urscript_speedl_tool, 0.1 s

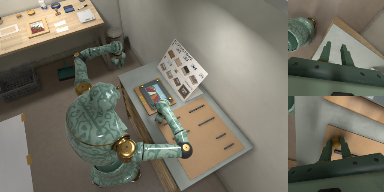R 96 1174 550, -1 100 -1, 52 2 86, 24. L -218 1076 988, 1 100 0, 67 -1 74, 28. Base. Camera 1201, -2 84 55, 100 2 0

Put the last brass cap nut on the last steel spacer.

speedl(in_tool([0.019, 0.015, -0.178, -0.01, -0.02, -0.96]), a=5) # right
rq_move(255) # right
speedl(in_tool([0.000, 0.000, 0.000, 0.00, 0.00, 0.00]), a=5) # left
rq_move(191) # left
set_base([0.000, 0.000, 0.00])
